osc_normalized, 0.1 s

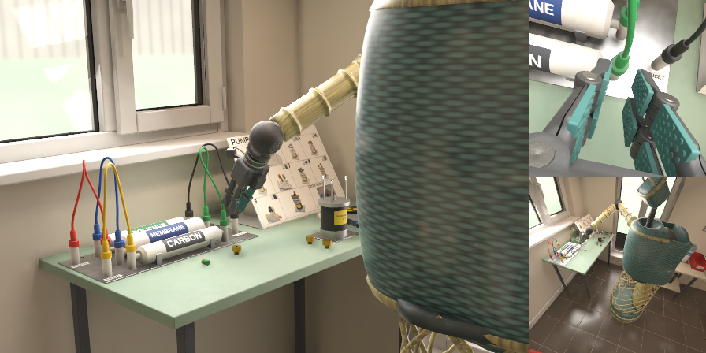R 739 -427 904, 55 -17 -82, -30 -95 0, 23. Base. Camera -200 1024 1316, 49 -85 -19, -87 -50 -2

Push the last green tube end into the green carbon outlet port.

[-0.016, 0.005, 0.021, 0.000, 0.000, 0.000, 0.59, 0.000, 0.000, 0.000]
